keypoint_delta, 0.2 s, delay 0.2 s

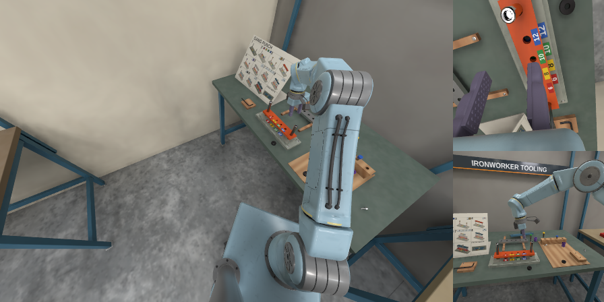R 325 529 567, 8 98 -20, -92 0 -39, 41. Camera 699, 0 84 54, 100 0 0

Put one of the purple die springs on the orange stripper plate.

R574520439497499484491499503
